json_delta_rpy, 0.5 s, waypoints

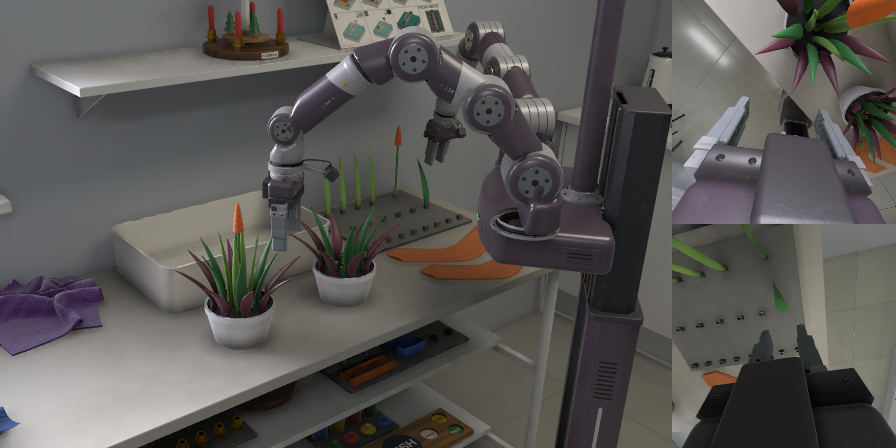R 303 -668 176, 16 -13 -98, -64 -77 0, 36. L 523 236 284, 0 0 -100, 0 -100 0, 94. Base. Camera 143 1649 922, 18 -90 -39, -98 -20 2

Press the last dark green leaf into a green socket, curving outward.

{"right": {"position": {"x": 7.2, "y": -5.5, "z": -29.2}, "rotation": {"roll": 0.2, "pitch": -0.2, "yaw": -0.7}}, "left": {"position": {"x": 0.1, "y": 0.2, "z": -0.1}}, "base": {"forward": 0.3, "left": 0.0, "turn_left": 0.0}}
